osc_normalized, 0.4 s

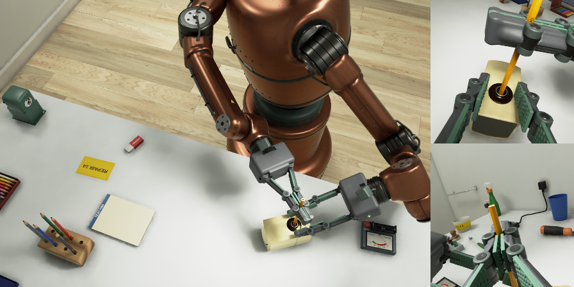R 394 635 162, -1 100 1, 100 1 1, 0. L 382 621 82, 88 -17 -45, -20 -98 0, 41. Camera 699 876 993, -20 -51 -84, -91 41 -2

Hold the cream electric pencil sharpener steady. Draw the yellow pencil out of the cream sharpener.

[-0.008, -0.031, 0.052, 0.060, -0.003, 0.011, 1.00, 0.000, -0.002, -0.126, 0.000, 0.000, 0.000, 0.41]
